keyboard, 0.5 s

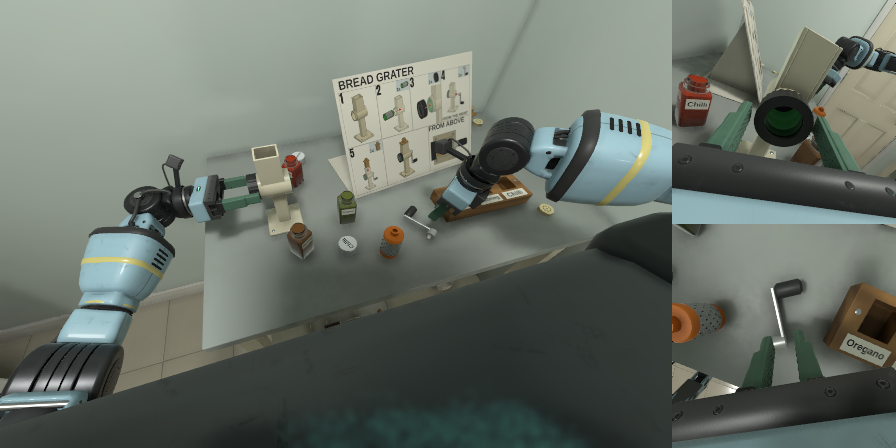R 238 455 382, -19 97 16, 62 -1 79, 24. L -182 402 402, 96 0 28, 27 -23 -93, 72. Base. Camera 535, 0 80 60, 100 0 0

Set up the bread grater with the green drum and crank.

L> w1 k49 l14
